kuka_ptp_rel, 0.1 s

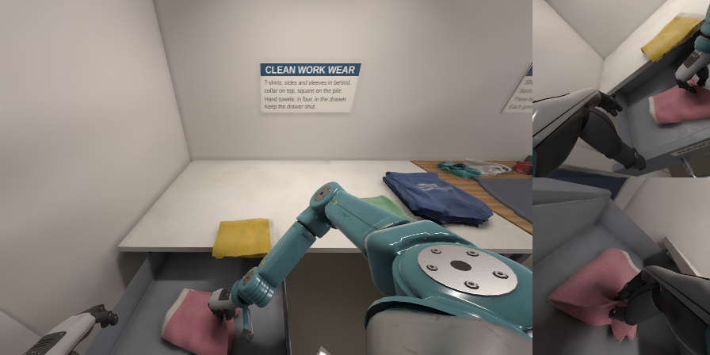R joints 74 46 -119 110 3 -41 85, 425 -157 705, 4 1 -100, 87 50 4, 2, tips 15 34 125, 21 51 125, 4 51 126. L joints 81 43 -89 127 37 -66 61, 455 74 902, 7 -5 -100, -85 52 -9, 88, tips 15 5 125, 21 -98 125, 4 -98 126. Torso joints 275. Base. Head -45 30. Camera 144 -64 1354, 61 -61 -50, -71 -71 0

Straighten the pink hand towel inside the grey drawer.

R: PTP_REL {A1 0.02, A2 0.10, A3 -0.01, A4 0.22, A5 -0.03, A6 -0.13, A7 -0.02}
R: GRIP(15.0)
R: SET_thumb({thumb_x -1.7, thumb_y -24.0, thumb_z 5.5})
R: SET_index({index_x 0.7, index_y 20.7, index_z 3.5})
R: SET_middle({middle_x -0.4, middle_y 16.7, middle_z 2.4})
L: GRIP(88.1)
